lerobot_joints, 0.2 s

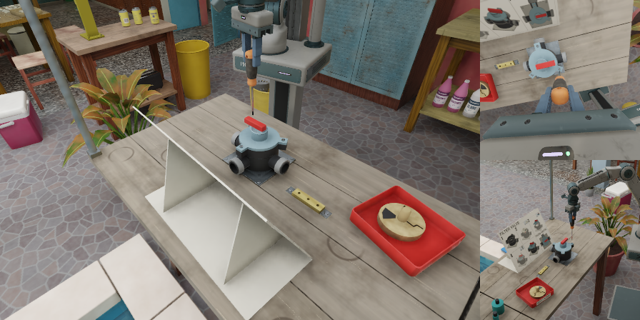R joints -14 28 14 85 -7 69 50, 561 217 293, -1 0 -100, -37 -93 0, 30. Torso joints 592. Camera 1201 613 581, -63 -44 -65, -55 83 -3
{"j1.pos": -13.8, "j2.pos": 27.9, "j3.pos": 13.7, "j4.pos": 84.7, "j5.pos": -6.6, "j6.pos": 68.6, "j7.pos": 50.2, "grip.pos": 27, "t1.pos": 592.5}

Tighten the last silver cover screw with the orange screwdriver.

{"j1.pos": -9.7, "j2.pos": 28.6, "j3.pos": 19.8, "j4.pos": 84.5, "j5.pos": -10.1, "j6.pos": 69.0, "j7.pos": 21.1, "grip.pos": 18, "t1.pos": 592.5}
